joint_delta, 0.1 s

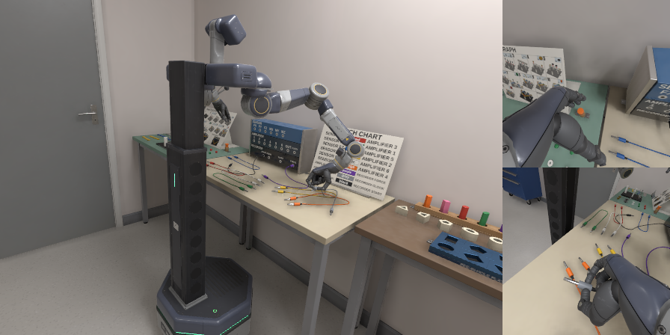R joints 19 95 133 75 -130 -87 -168, 258 -429 71, -39 -10 -91, -16 99 -4, 1, tips 18 36 106, 19 59 107, 7 46 62, -10 43 56, -22 42 50. L joints 79 52 -38 103 55 -105 35, 423 434 251, 10 -42 -90, -81 -57 17, 96, tips 15 12 123, 21 -106 124, 4 -106 125, -13 -107 122, -28 -104 102. Torso joints 614. Base. Camera -670 -1013 496, 65 70 -30, 74 -67 6

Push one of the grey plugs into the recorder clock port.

R491521501541547499552499t501508496i501491495m500500500r500500500l500500500 L500500500500500500500500 B500500500
